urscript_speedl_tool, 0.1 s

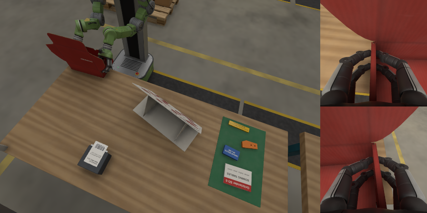R -598 869 793, -32 60 -73, -93 -4 37, 3, tips 18 -6 145, 18 13 146, -18 14 144, -18 -5 146. L -368 865 711, -23 60 -76, -96 0 29, 4, tips 18 9 145, 18 -11 146, -18 -11 145, -18 9 144. Base. Camera 1716, 4 89 45, 100 -4 0

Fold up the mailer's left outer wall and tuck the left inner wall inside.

speedl(in_tool([0.000, 0.000, 0.000, 0.00, 0.00, 0.00]), a=5) # right
rq_move(255) # right
set_thumb([0.000, 0.000, 0.000]) # right
set_index([0.000, 0.000, 0.000]) # right
set_middle([0.000, 0.000, 0.000]) # right
set_ring([0.000, 0.000, 0.000]) # right
speedl(in_tool([-0.007, -0.001, 0.007, 0.00, 0.00, 0.00]), a=5) # left
rq_move(255) # left
set_thumb([0.000, 0.000, 0.000]) # left
set_index([0.000, 0.000, 0.000]) # left
set_middle([0.000, 0.000, 0.000]) # left
set_ring([0.000, 0.012, 0.005]) # left
set_base([0.000, 0.000, 0.00])
